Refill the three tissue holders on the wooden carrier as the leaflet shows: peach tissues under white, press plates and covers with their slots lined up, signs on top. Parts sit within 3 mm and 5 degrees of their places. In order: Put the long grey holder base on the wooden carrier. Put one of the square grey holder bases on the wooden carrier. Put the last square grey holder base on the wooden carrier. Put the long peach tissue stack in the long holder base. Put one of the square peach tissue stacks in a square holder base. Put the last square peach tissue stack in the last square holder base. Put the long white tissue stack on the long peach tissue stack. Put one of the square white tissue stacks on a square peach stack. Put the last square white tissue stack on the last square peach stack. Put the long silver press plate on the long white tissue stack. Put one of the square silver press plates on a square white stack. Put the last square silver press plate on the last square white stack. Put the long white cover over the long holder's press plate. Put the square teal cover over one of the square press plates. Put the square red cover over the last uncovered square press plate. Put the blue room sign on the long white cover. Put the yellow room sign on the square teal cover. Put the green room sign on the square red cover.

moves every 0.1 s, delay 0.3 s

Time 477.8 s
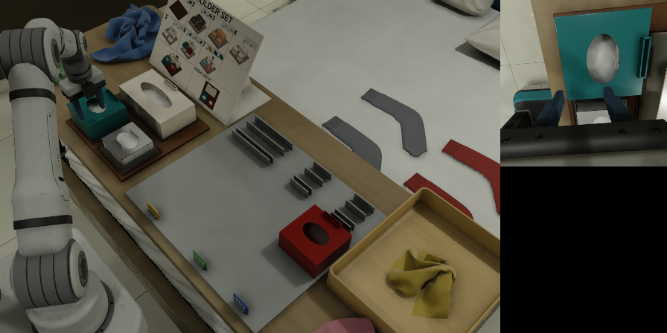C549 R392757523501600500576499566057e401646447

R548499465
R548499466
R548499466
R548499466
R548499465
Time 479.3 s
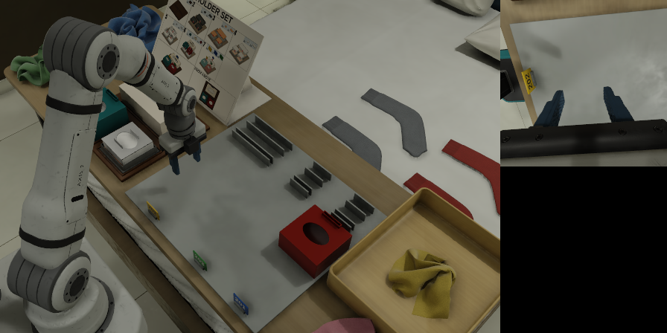C549 R464755470500600500575500566057e437624418

R548499466
R548499466
R549499465
R549499466
R548499466
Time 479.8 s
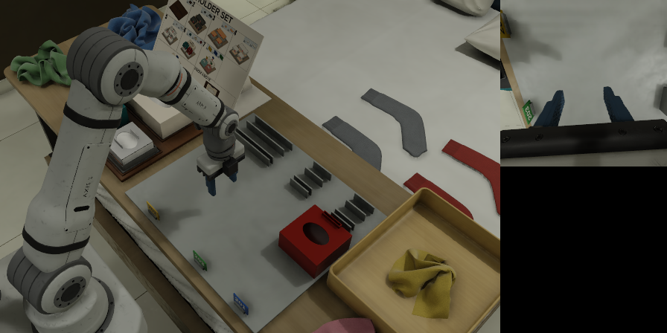C549 R488755452500600500575500566057e448623409

R548499466
R548499466
R548499466
R546500468
R542502471
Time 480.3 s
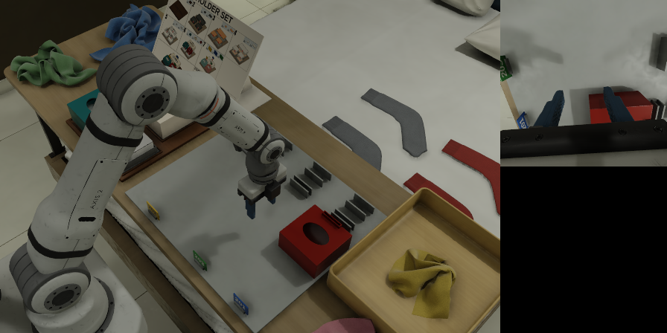C549 R512754434500600500575500566057e460625400

R530507479
R518511487
R507509495
hold
hold
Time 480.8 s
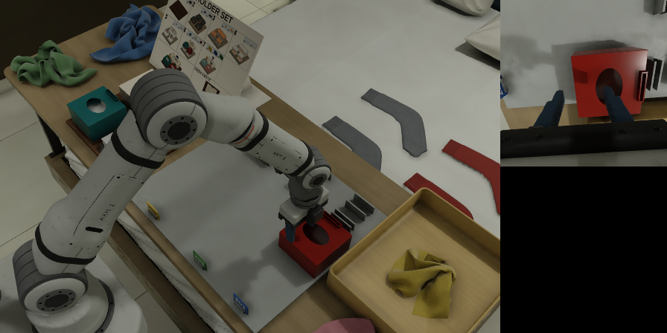C549 R533755418500600500575500566057e472631393

hold
hold
R500507500
R500513500
R500519500
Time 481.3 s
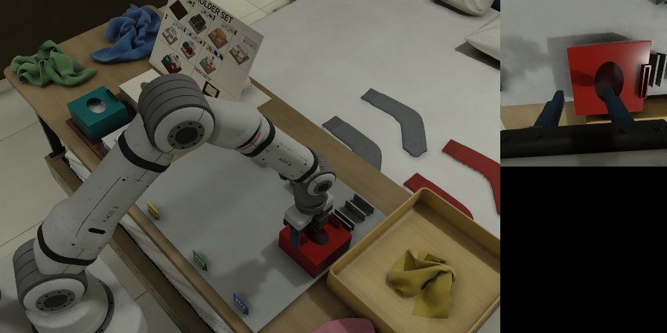C549 R535758417500600499575500566057e474632393

R500518500
R499517500
R499513500
R499508500
hold
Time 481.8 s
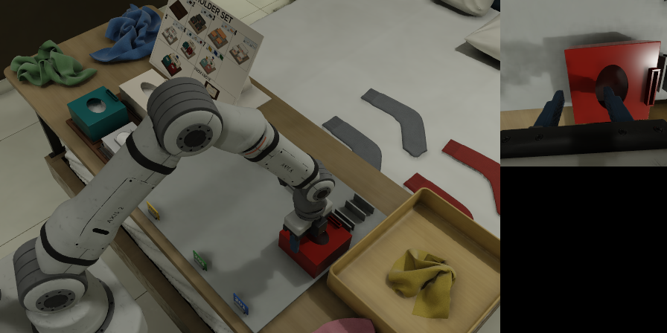C549 R535764417500600499575500566057e477636394

hold
R500499500500500500472
hold
hold
hold
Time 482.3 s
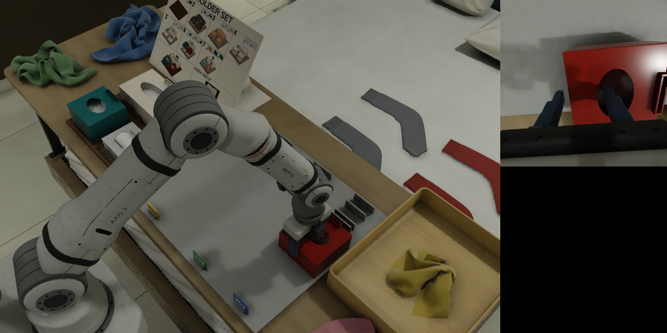C549 R534768417500600499575500566057e479638395

hold
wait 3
R498490501
R494481503
R480475509
R464477516
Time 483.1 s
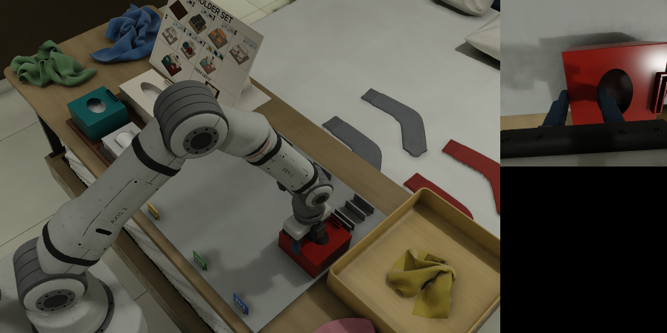C549 R534768417500600499575500566042e478638395

R453481522
R449485524
R448488524
R448488524
R447488524
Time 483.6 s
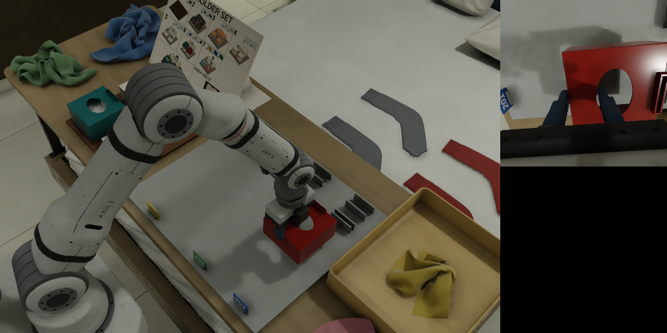C549 R522758423501600499575500566042e467629396

R448488525
R448490526
R449490527
R449491528
R449491529
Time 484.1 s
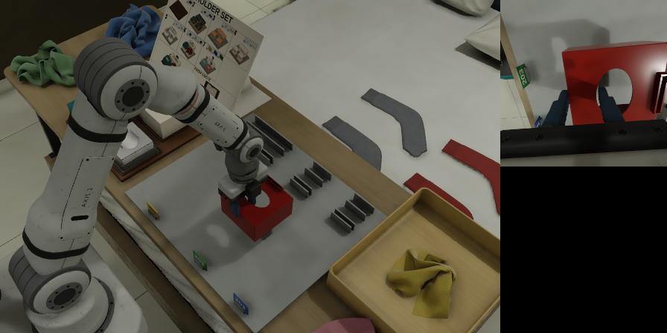C549 R496752436501600499575500566042e451620400

R449493530
R450493531
R451494532
R451495533
R451496533
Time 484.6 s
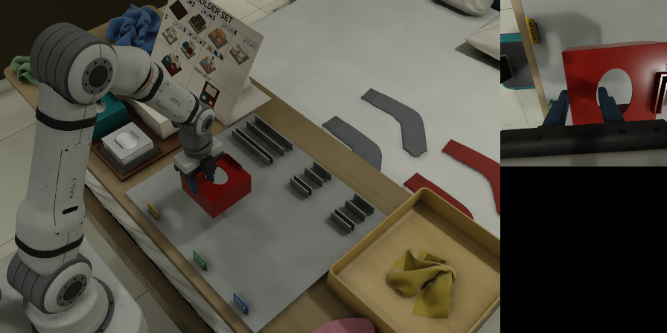C549 R471748451501600499575500566042e436616404

R452497534
R453497535
R453498537
R453499538
R454500538
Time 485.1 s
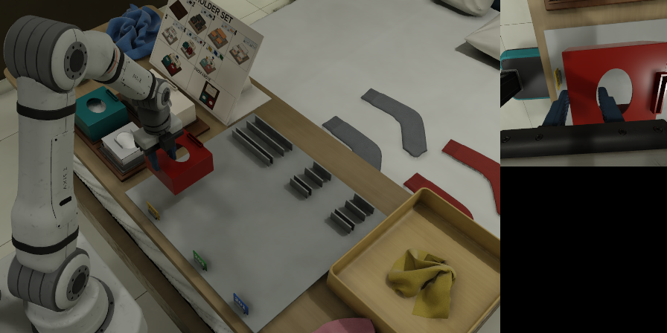C549 R447746467501600499575500566042e426617410

R455500539
R455501539
R457502537
R461504533
R472508523
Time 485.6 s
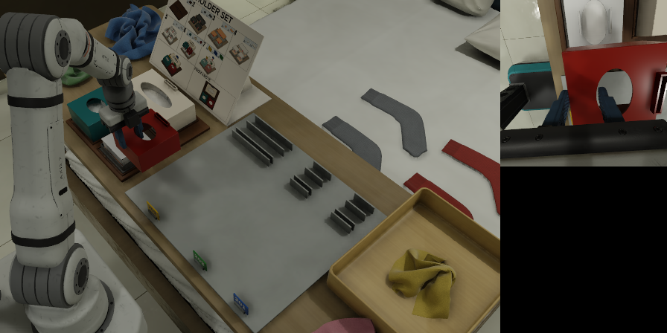C549 R424745486501600499575500566042e416621420

R484511514
R494508506
hold
R500500500
hold
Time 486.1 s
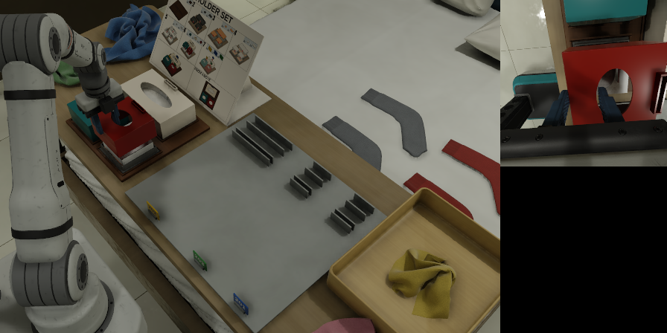C549 R408749501501600499575500566042e409629431

hold
R500508499
R500517499
R500524500
R500525501501500500500
R500521500
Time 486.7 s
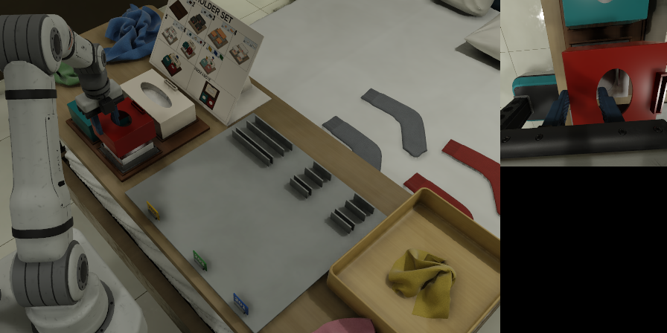C549 R407751501500600500575500566042e409630432

R500517499
R500513500
R500512500500500500512
R500507500
hold
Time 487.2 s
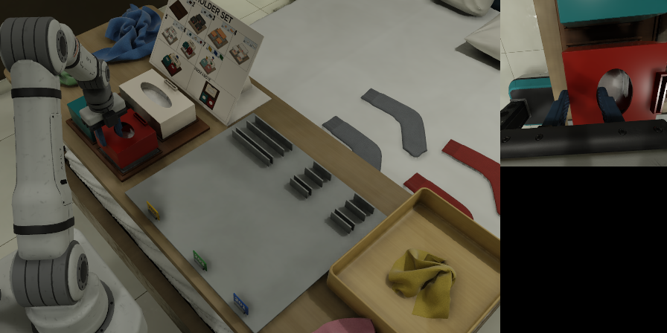C549 R407762501500600500575500566042e409635437

hold
hold
hold
R501490499
R503481497500500500465
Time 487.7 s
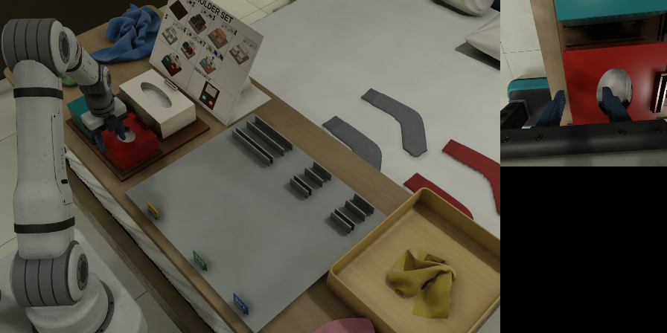C549 R407765501500600500575500566054e409636439

R512478485
R522483472501500501500
R531491462
R534498457501500501500
R535502456501500501500
R535502456501500501500
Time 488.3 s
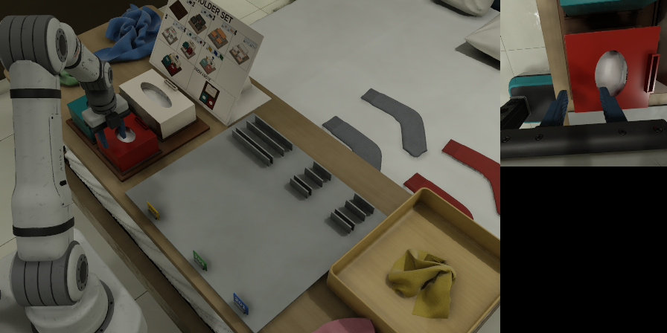C549 R411758495500600501575500566042e411630432

R536502456501500501500
R535502456501500501500
R535502456501500501500
R535502455501500501500
R535502456501500501500
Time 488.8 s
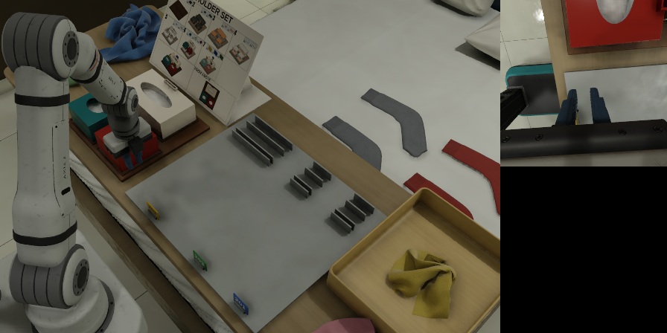C549 R428758473497600503575500566019e420622420

R535503456501500501500
R536503456501500501500
R536502456
R536502456501500500500
R535502456501500501500
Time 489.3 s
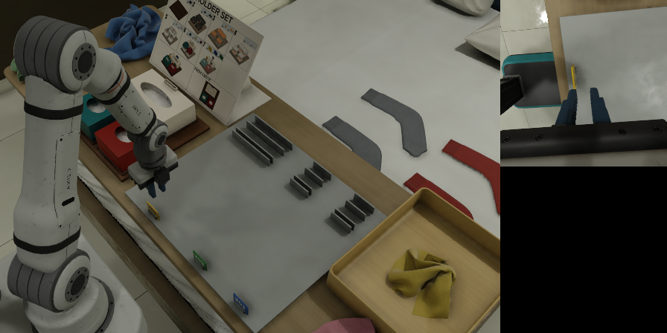C549 R446759451495600506575500566019e431617409

R535503456501500501500
R536503456501500501500
R536503456
R536502456501500501500
R536502456
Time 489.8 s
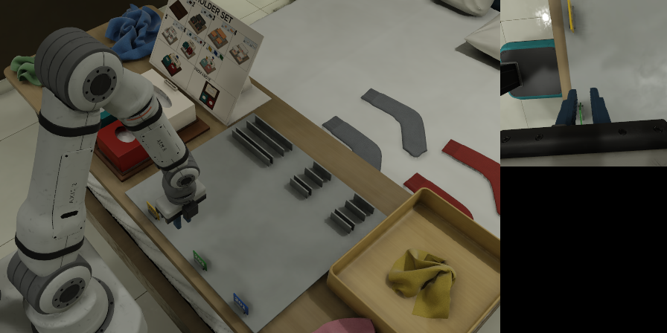C549 R463760428493599508575500566019e442616398

R536503456501500501500
R536503456
R536503457501500501500
R534504459
R531506462500500501500
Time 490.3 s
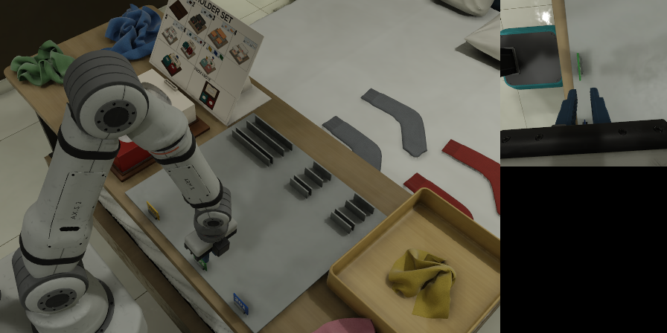C549 R480762405491599511575500566019e453617385

R523509473
R513512485
R505509495500500500500
hold
R501500500
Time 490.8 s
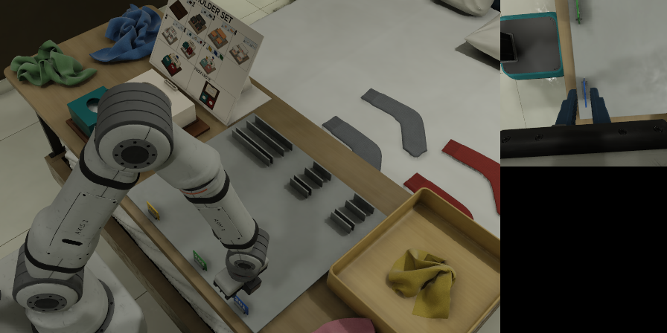C549 R495764386489599513575500566019e464621374

hold
hold
hold
R500507500
R500514500
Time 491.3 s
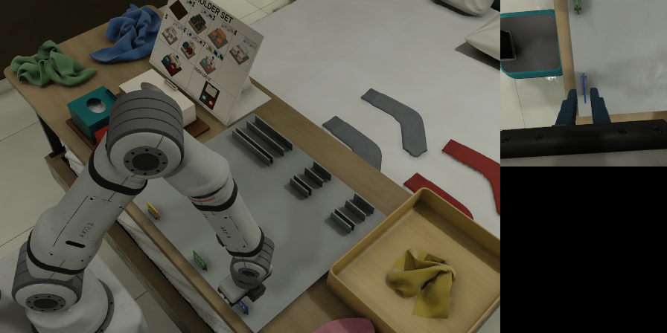C549 R496767384489599513575500566019e466623373

R500518500
R500518500
R500516500
R500514500
R500508500
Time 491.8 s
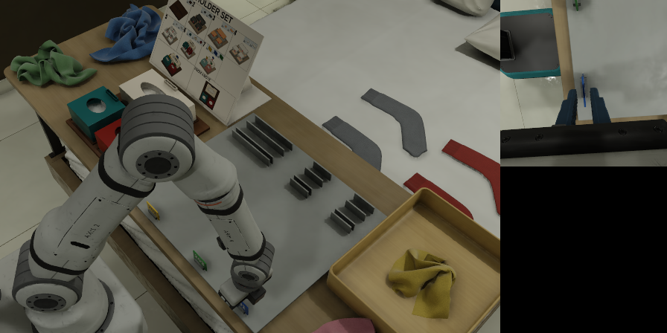C549 R496771384488598513575500566019e470626374

hold
hold
R500500500500500500481
hold
hold
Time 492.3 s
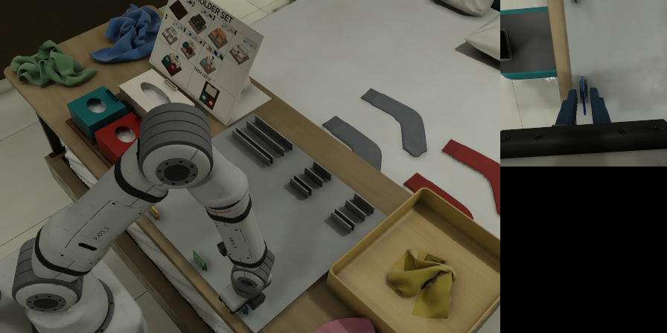C549 R496777384489599513575500566019e475630374

hold
hold
hold
hold
hold
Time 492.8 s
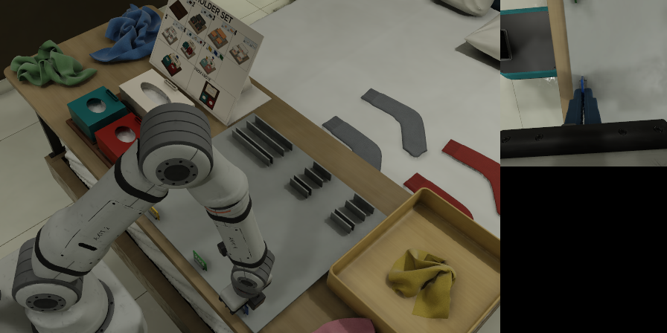C549 R496777384489599513575500566002e475630374

R499489501
R498479505
R493474520
R488476537
R484481550
R482485555
R481488556
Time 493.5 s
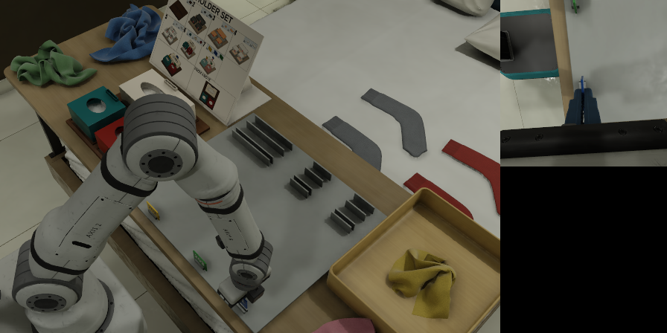C549 R495770387489599513576500566002e469625376

R481488557
R481488557
R481488557
R482488557
R481489557
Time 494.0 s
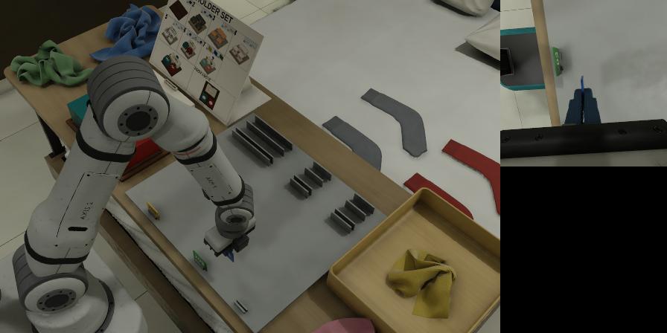C549 R487763414489599512575500566002e457620390

R482490558
R481491558
R482492558
R481492557
R481493557
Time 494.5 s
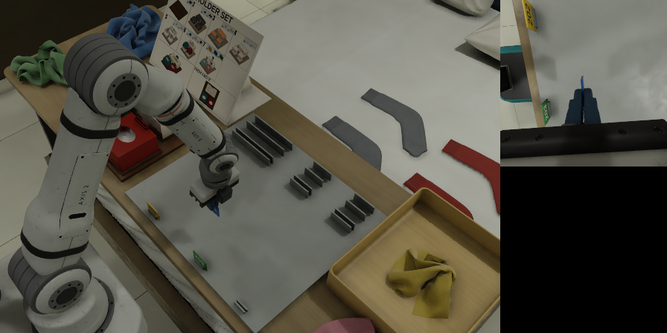C549 R478757443489599512575500566002e448620402

R481493558
R482494558
R482494558
R481495557
R481496557
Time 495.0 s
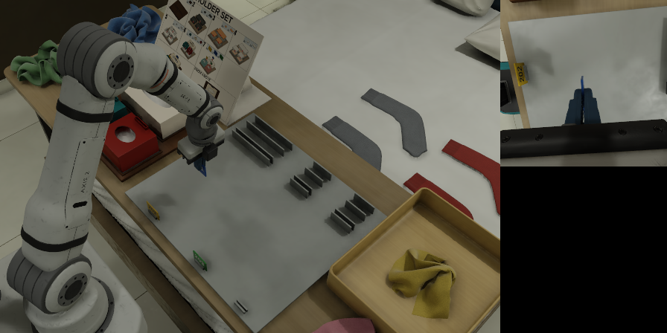C549 R470753472489599512575500566002e442624415

R481497558
R482497558
R481497558
R481498557
R481499557
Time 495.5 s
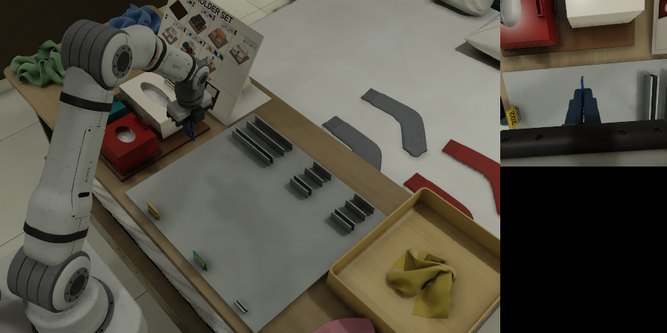C549 R461751501489599512576500566002e438632429

R482499557
R482499557
R481500557
R481501555
R484503551
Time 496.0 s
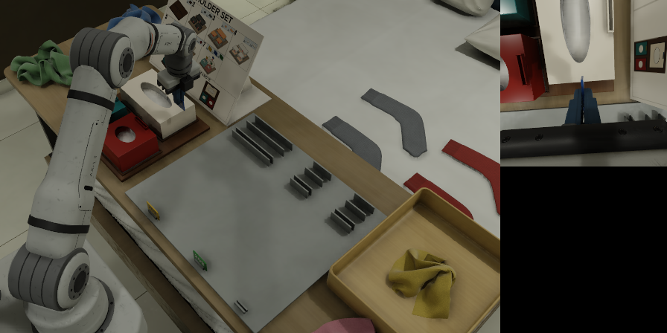C549 R452750530489599512576500566002e434647445

R488507536
R493511521
R497508509
hold
hold
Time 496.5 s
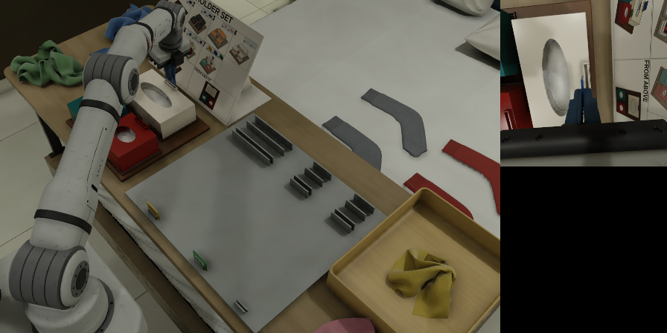C549 R444752556489599512576500565002e431673460

hold
hold
hold
R500501500
R500502499500501500500
